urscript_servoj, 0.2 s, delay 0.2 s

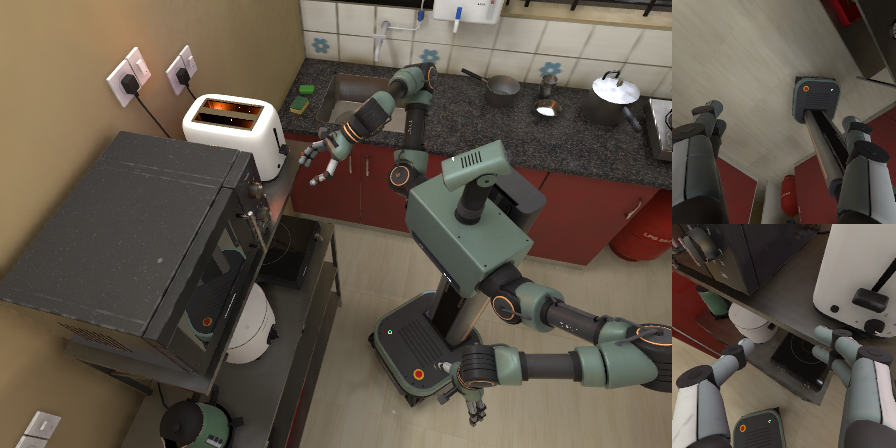R joints 53 140 138 -59 61 -44, 348 -340 1370, 78 -15 -60, -19 -98 0, 65, tips 0 -42 145, 12 40 146, -12 40 146. L joints 15 129 136 -51 75 -55, 313 326 1157, 0 0 -100, 0 -100 0, 126, tips 0 75 145, 12 -74 147, -12 -74 147. Torso joints 704. Camera 640 396 2249, -25 -51 -83, -86 50 -5
servoj([0.9226, 2.4418, 2.4120, -1.0357, 1.0608, -0.7630]) # right
rq_move(123) # right
set_thumb([0.000, -0.042, 0.145]) # right
set_index([0.012, 0.040, 0.146]) # right
set_middle([-0.012, 0.040, 0.146]) # right
servoj([0.2564, 2.2537, 2.3763, -0.8917, 1.3044, -0.9516]) # left
rq_move(0) # left
set_thumb([0.000, 0.075, 0.145]) # left
set_index([0.012, -0.074, 0.147]) # left
set_middle([-0.012, -0.074, 0.147]) # left
set_torso([0.704])

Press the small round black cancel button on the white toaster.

servoj([0.8900, 2.4393, 2.4262, -1.0891, 1.0527, -0.6998]) # right
set_index([0.012, 0.040, 0.147]) # right
set_middle([-0.012, 0.040, 0.147]) # right
servoj([0.2529, 2.2538, 2.3762, -0.8931, 1.3014, -0.9513]) # left
